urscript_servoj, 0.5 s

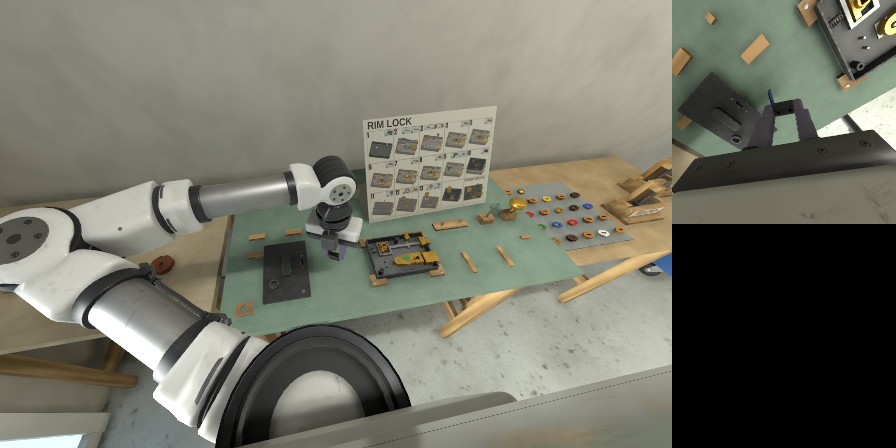R joints -60 102 82 140 76 86 -54, 542 -61 84, 1 -1 -100, -43 -90 0, 27. Torso joints 612. Base. Head -10 50. Camera 246 -13 549, 63 -11 -77, -17 -99 0
servoj([-1.0542, 1.7852, 1.4233, 2.4403, 1.3252, 1.4949, -0.9484])
rq_move(192)
set_torso([0.612])
set_base([0.000, 0.000, 0.0000])
set_head([-0.1728, 0.8711])

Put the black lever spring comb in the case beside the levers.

servoj([-0.7373, 1.7498, 1.4218, 2.3709, 1.3407, 1.5406, -0.4833])
rq_move(255)
set_head([-0.1741, 0.8708])
